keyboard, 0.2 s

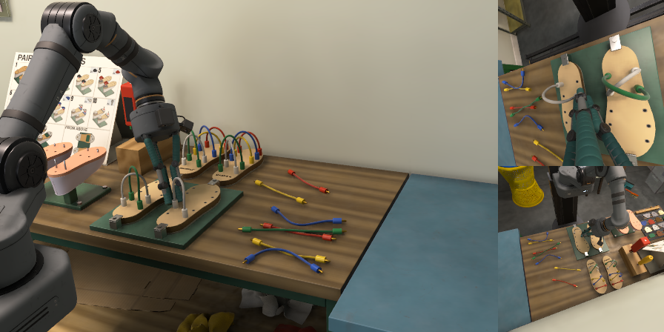R -197 552 1165, 19 85 -49, -98 17 -9, 14. Base. Camera 598, -2 39 92, 100 6 0

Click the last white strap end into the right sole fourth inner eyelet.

> x13
